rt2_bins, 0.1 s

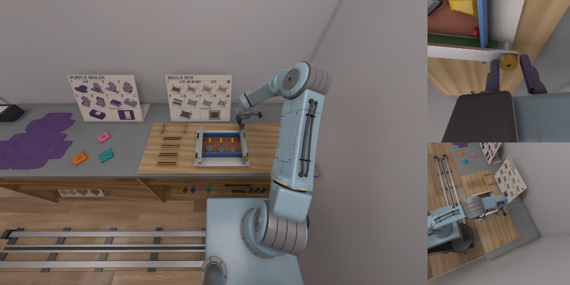R 605 9 92, 0 -1 -100, 95 32 -1, 33. Base. Head 0 54. Camera 13 184 741, 59 0 -81, 0 -100 0

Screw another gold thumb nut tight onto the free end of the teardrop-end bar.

0 129 126 128 129 128 168 137 128 128 128 128 128
